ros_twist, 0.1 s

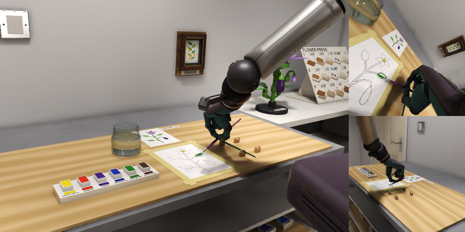R 493 167 46, 11 -26 -96, 94 34 2, 0, tips 17 37 106, 19 53 109, 7 44 65, -10 42 58, -21 40 53. Base. Camera -306 469 359, 94 -20 -28, -19 -98 4

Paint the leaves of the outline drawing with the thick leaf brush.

twist: {linear: {x: 0.032, y: -0.036, z: 0.002}, angular: {x: 0.00, y: 0.00, z: 0.00}}
gripper: {position: 0.001}
thumb: {thumb_x: 0.000, thumb_y: 0.000, thumb_z: 0.000}
index: {index_x: 0.000, index_y: 0.000, index_z: 0.000}
middle: {middle_x: 0.000, middle_y: 0.000, middle_z: 0.000}
ring: {ring_x: 0.000, ring_y: 0.000, ring_z: 0.000}
little: {little_x: 0.000, little_y: 0.000, little_z: 0.000}
cmd_vel: {linear: {x: 0.000, y: 0.000}, angular: {z: 0.00}}
